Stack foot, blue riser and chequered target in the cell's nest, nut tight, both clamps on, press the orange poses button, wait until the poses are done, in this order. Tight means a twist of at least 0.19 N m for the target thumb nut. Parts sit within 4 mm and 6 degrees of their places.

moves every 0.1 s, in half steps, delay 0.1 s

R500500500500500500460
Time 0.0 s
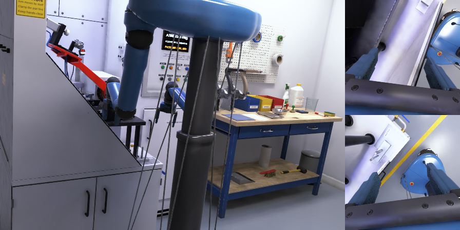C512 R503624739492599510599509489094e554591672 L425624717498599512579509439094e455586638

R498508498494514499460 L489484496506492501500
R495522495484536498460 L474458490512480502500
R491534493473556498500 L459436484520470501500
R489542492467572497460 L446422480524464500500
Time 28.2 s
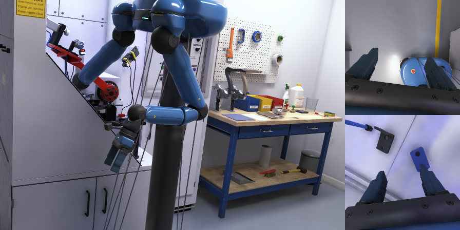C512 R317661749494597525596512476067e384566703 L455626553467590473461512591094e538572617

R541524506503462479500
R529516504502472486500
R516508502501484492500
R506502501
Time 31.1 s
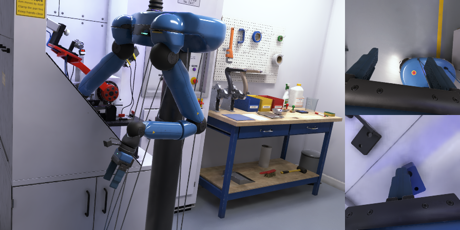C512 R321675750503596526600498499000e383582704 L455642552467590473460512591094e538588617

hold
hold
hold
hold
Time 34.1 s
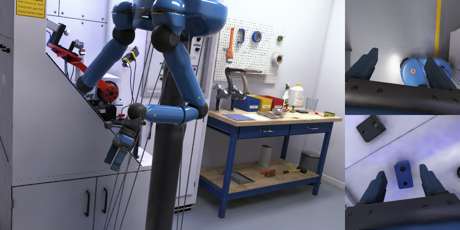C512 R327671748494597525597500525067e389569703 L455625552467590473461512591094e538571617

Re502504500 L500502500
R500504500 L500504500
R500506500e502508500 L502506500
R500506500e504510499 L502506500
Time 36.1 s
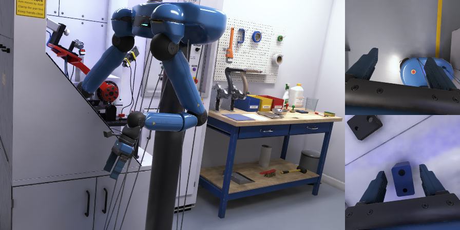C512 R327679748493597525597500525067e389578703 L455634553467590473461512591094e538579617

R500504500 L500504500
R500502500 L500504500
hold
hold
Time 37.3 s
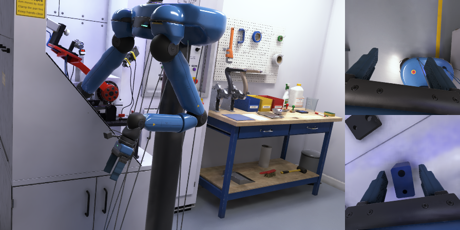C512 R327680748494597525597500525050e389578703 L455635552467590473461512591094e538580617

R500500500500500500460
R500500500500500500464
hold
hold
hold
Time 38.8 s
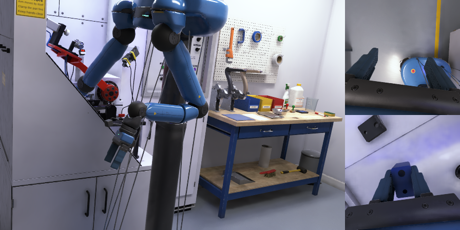C512 R327668748493597525597500525036e389566703 L455622552467590473461512591094e538568617

hold
hold
hold
R483474492496498501500
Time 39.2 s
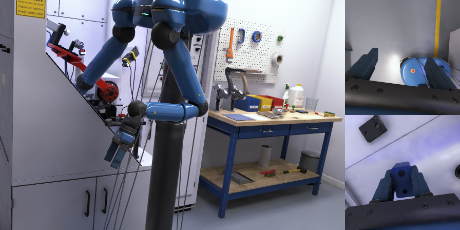C512 R327668748494597525597500525036e389567703 L455623553467590473461512591094e538568617

R461450486492492499500
R446430480490488498500
R439422473490486498500
R438414467488484498500
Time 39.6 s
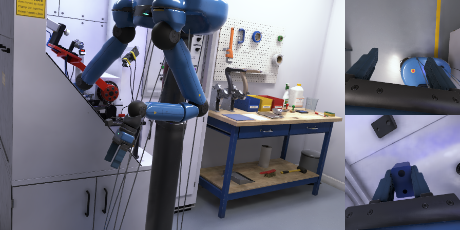C512 R318657745493598519595500532036e386565702 L455622553467590473461512591094e538568617

R444412462486480498500
R449412459486480500500
R457418458486480500500
R464426461488482500500
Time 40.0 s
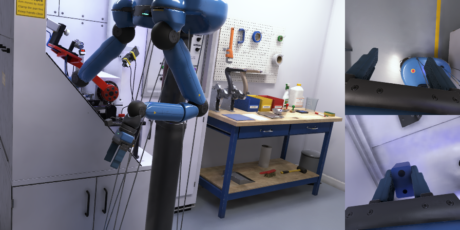C512 R307641737493599509590503543036e383562701 L455623552467590473461512591094e538568617

R471436466490484499500
R477446471490486501500
R484458476492488501500
R494476487
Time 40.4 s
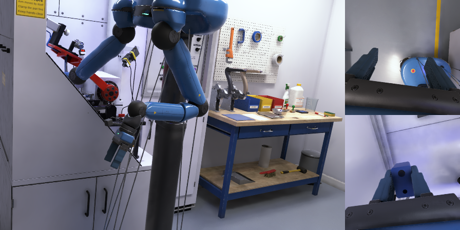C512 R300626729492600499583507555036e379559700 L455623552467590473461512591094e538568617

hold
hold
R500498500
hold
B497503500
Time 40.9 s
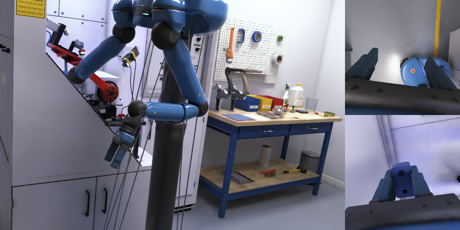C512 R299624728492600498582508556036e379559700 L455622552467590473461512591094e538568617

B493508500
B489514500
B485520500
B481526500
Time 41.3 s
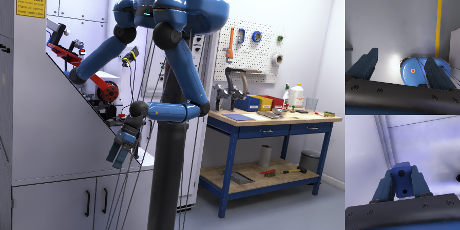C512 R304625726492600498582508556036e385559697 L459622551467591473461513591094e545568614

B477530500
B474533500
B471536500
B469539500
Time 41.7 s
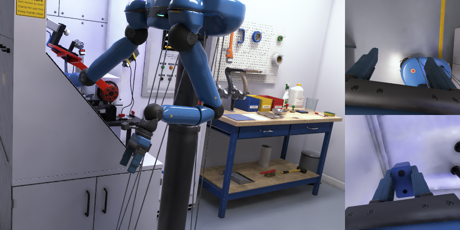C512 R320624719492600498582508556036e402559690 L476623544467590473461512591094e562568607

B468541500
B468542500
B467542500
B468541500
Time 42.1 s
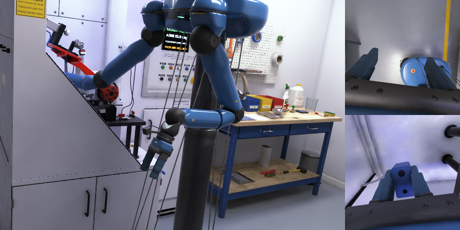C512 R342624710492600498582508556036e424559682 L498622535467590473461512591094e584568599

B470539500
B472536500
B474533500
B477529501
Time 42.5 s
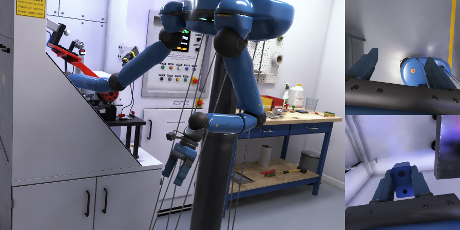C512 R362624702492600498582508556036e443559674 L518623527467590473461512591094e603568591

B481524501
B485519500
B489514499
B493509500
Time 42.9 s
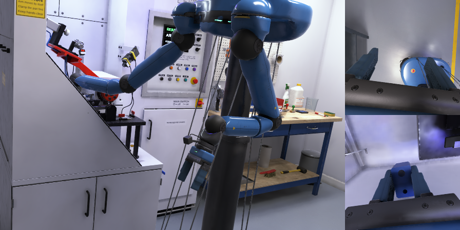C512 R374624697491600498582508556036e454559670 L530623522466590473460512591094e613568587

hold
hold
R491470509508506501500
R489438518517512504500
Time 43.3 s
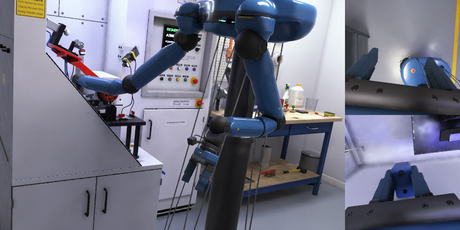C512 R376624697492600498582508556036e455559669 L532623522467590473460512591094e614568586

R499414522523518505500
R514404526523524505500
R527400530519526503500
R533404531514528502500
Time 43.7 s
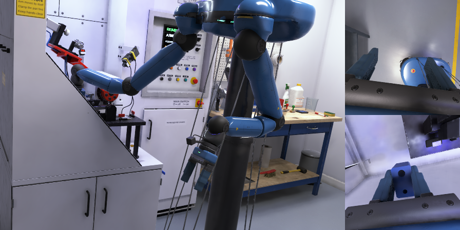C512 R376605703489598517590502543036e457561667 L531623522467590473460512591094e614568586

R538410535510530502500
R538412537509532505500
R537422543505530505500
R534434550505528507500
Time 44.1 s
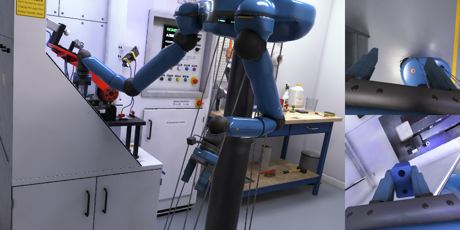C512 R384585710491596527597503522036e457561669 L531622522467590473460512591094e614568586

R531450560505528507500
R528466569503528506500
R532484582499530504500
R540496591496536501500
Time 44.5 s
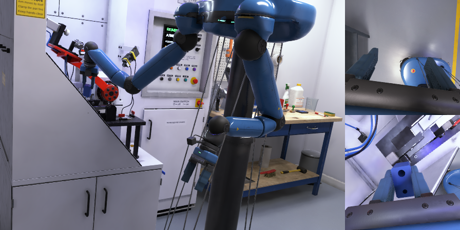C512 R391576725493595531600507501036e458558677 L532623522467590473460512591094e614568586

R546502592495542497500
R547506588495548495500
R551506583495554495500
R549504574495558495500
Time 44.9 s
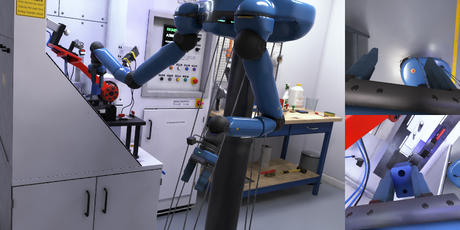C512 R399578743504596528596505471036e458553685 L531622522467590473460512591094e614568586

R540508555497554496500
R530514538498548498500
R517524522498544498500
R506530511500542500500
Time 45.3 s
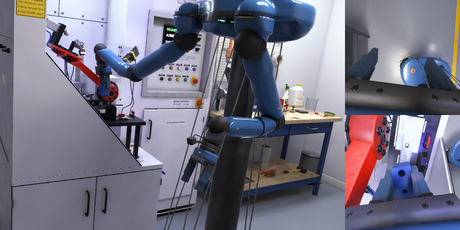C512 R409581757518597519573500432036e457544696 L531622522467590473460512591094e614568586

R496530501500536500500
R491526495498528500500
R493514493498516502500
hold
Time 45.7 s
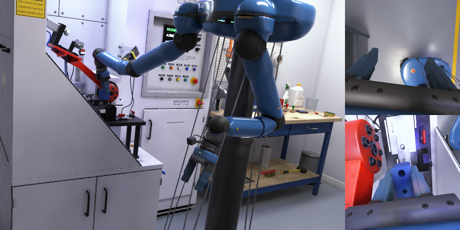C512 R408588757522597513554499416036e455539697 L531622522467590473460512591094e614568586

hold
R502496500500500500500
hold
hold
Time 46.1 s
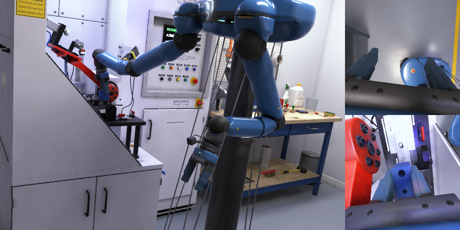C512 R408588757522597513553499415036e455540697 L531622522467590473460512591094e614568586

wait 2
R502496498
hold
R502496498
hold
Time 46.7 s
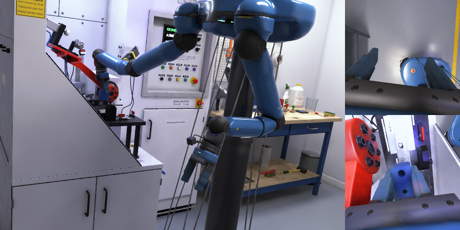C512 R408588757522597513553499415036e456540697 L531622522467590473460512591094e614568586

hold
R522496511
R544496524
R549498527
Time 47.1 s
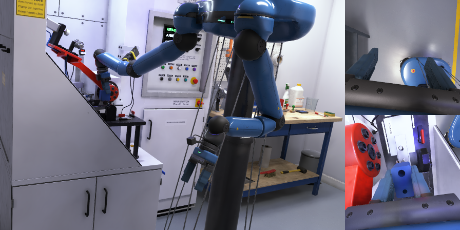C512 R412588759522597513553499415036e458542698 L531623522467590473460512591094e614568586

R542500522
R531502516
R520506509
R509502505
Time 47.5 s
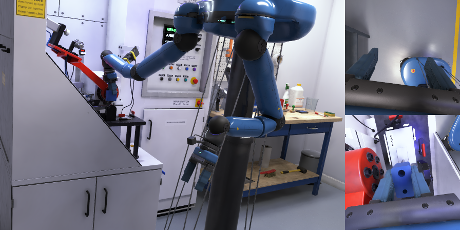C512 R419589763522597513553499415036e462545700 L532622522467590473460512591094e614568586

hold
hold
hold
hold
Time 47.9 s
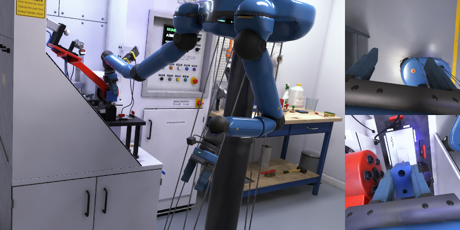C512 R419590763522597513553499415036e462546700 L531623522467590473460512591094e614568586

R502500500
R502506500
R500508498
R500506498
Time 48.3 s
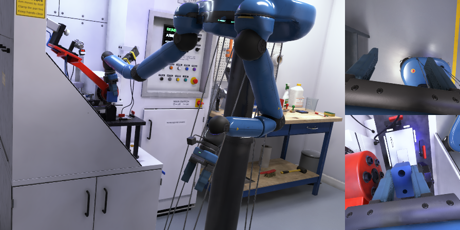C512 R420591763522597513553499415036e463546700 L531622522467590473460512591094e614568586

R500506498
R500506500
R500506500
R502504500
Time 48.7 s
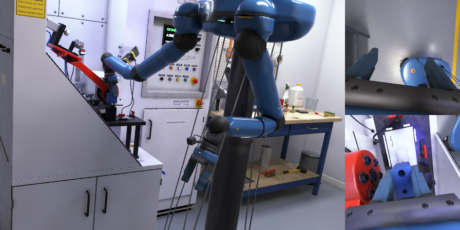C512 R419593763522597513553499415036e463546699 L531622522467590473460512591094e614568586

R502502498
hold
hold
hold
R500512500
